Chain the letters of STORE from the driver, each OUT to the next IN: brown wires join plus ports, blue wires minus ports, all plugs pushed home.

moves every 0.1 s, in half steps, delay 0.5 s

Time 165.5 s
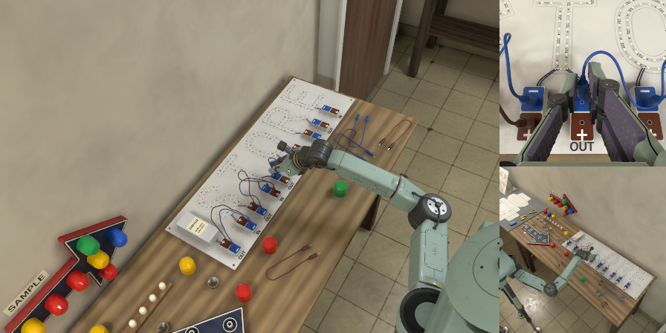C551 R501805492443572538555500583012e612783425

hold
hold
R505498496497500499500
R512498491495500493500
R514498491491500488500
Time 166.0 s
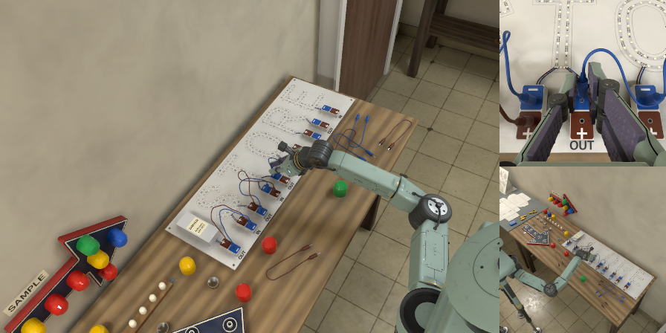C551 R501806492443573538555500583012e612783425

R510502492489500483500
R507504495485498478500
R502502499484498474503
R495498504481500471500
R489494506480502469500
R491494504485500476500
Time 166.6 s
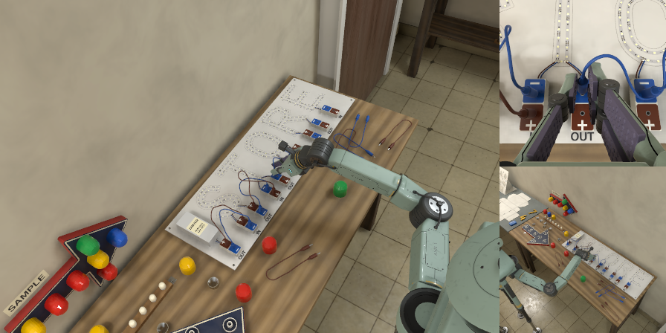C551 R503805491445575536555500583012e612781425

R494496502492500484500
R499498503497500493500
R500498500
R500500500500500500500
R500500500500500500485
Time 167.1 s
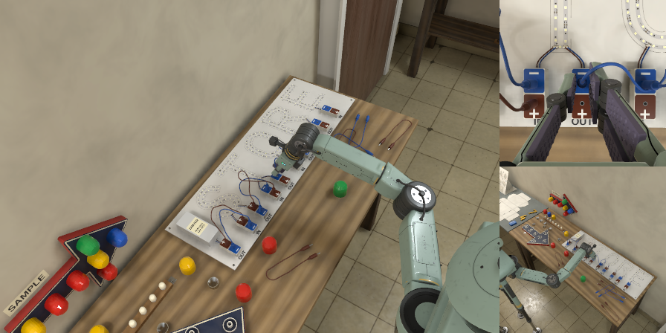C551 R503805491466591522555501584015e597770428

hold
hold
hold
hold
hold
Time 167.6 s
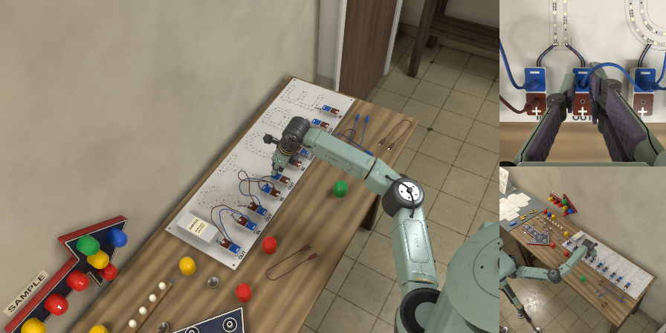C551 R502804491473595518555500584015e590767429

hold
hold
R506502498506500511500
R509502496510500522500
R509504496509500518500
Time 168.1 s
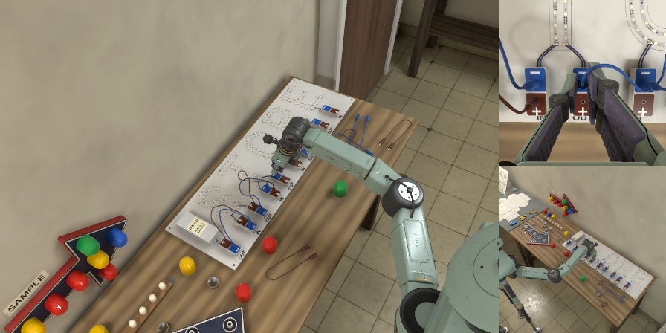C551 R502804491473594518555500584011e590767429

R504506499
R502512499
R500518500
R500522500
R500526500
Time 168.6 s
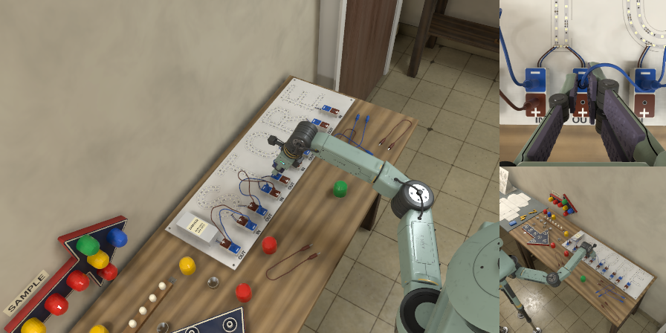C551 R503804491463590523555501584011e597770428

R500530500
R502528499
hold
hold
R502512499
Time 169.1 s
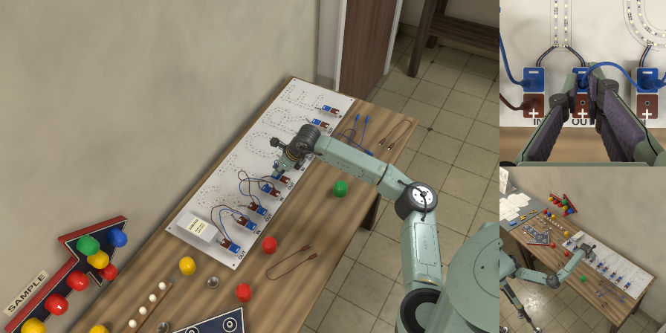C551 R504806491462589524555501584011e600772428

R502498499
R502496499
R502494499
hold
hold
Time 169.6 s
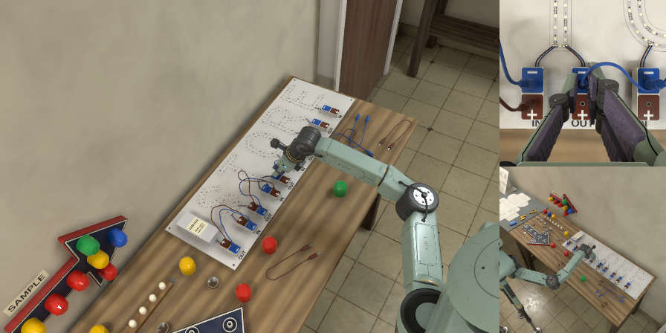C551 R503807491462589525555500584011e601773428

R502494499500500500510
R502494499500500500506
hold
hold
R503492497
R510474492
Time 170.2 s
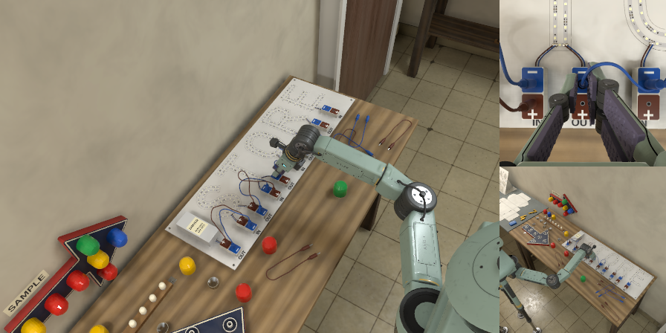C551 R503807491463590523555501584011e600772428

R520446484500500500505
R528416477499498498500
R526398467500492494500
R521392458502482489500
R519410442503474484500
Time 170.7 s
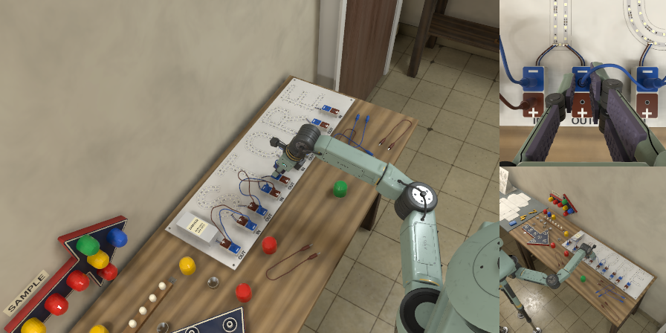C551 R504806490463590523555501584017e600771428

R519434420502470482500
R521456402503466480500
R524472393502462478500
R524488393500460477500
R524498393498458477500e511492494
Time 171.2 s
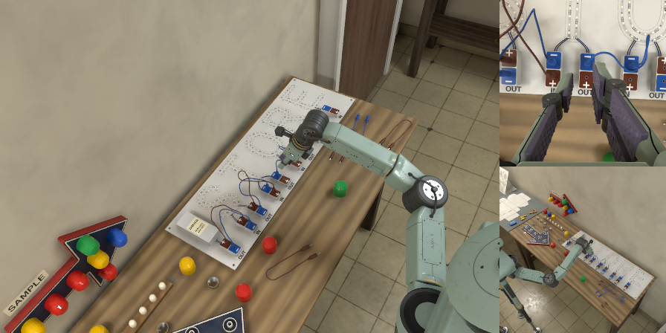C551 R510784483465591522549498587022e604759426

R523508391496456478500
R523518391494456479500e515484490
R523532395494458479500e518476487
R521550402493460481500e514494492
R520570411492460484500e508520503
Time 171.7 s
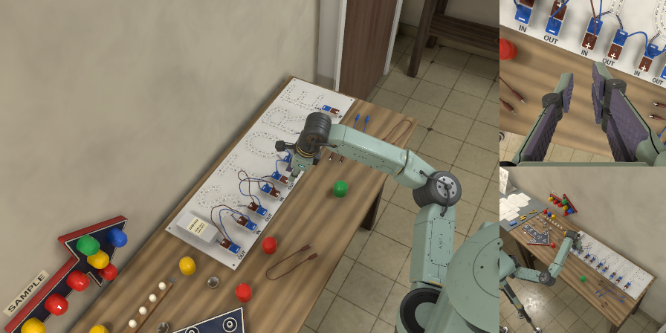C551 R515772461475595517523489597022e609750422

R517584425492464486500
R515590437493470488500
R510590452494478489500e504520505
R506576466495486493500e507500497
R505554479e507500497
